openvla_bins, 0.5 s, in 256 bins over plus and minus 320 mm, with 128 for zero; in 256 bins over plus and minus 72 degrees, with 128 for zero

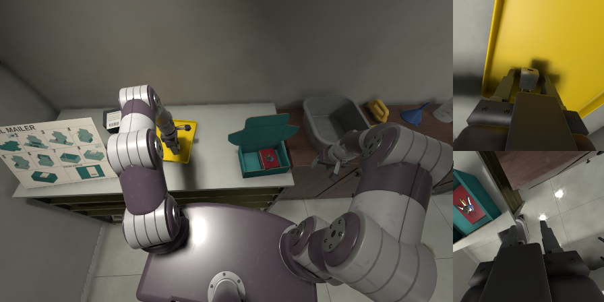R 392 63 747, 3 39 92, 98 17 -10, 48. L -266 -19 950, 0 51 86, -13 -85 51, 56. Base. Head 9 59. Camera 1675, 0 -51 -86

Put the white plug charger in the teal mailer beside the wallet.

128 128 128 128 128 128 131 128 128 128 128 128 128 113 128 128 128 128 128
